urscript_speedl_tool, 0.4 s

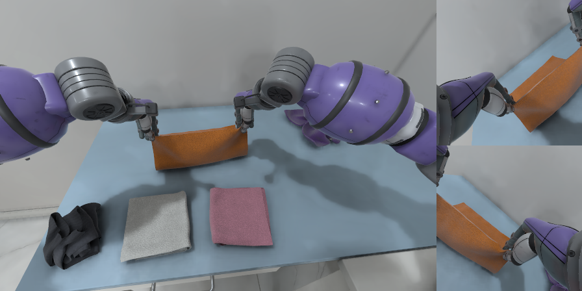R 68 332 395, -1 100 3, -29 -3 96, 0, tips 15 39 124, 22 52 126, 4 50 125, -13 47 122. L -174 330 356, 0 100 3, 1 3 -100, 0, tips 14 -44 124, 23 -52 126, 4 -43 123, -13 -47 122. Base. Head -6 46. Camera 1270, 0 72 70, 100 0 0

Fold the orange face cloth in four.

speedl(in_tool([-0.010, 0.074, 0.023, 0.16, 0.00, 0.01]), a=5) # right
rq_move(255) # right
set_thumb([0.000, 0.000, 0.000]) # right
set_index([0.000, 0.000, 0.000]) # right
set_middle([0.000, 0.000, 0.000]) # right
set_ring([0.000, 0.000, 0.000]) # right
speedl(in_tool([-0.011, -0.071, 0.020, -0.17, 0.00, 0.02]), a=5) # left
rq_move(255) # left
set_thumb([0.000, 0.000, 0.000]) # left
set_index([0.000, 0.000, 0.000]) # left
set_middle([0.000, 0.000, 0.000]) # left
set_ring([0.000, 0.000, 0.000]) # left
set_base([0.000, 0.000, 0.000])
set_head([0.00, 0.00])
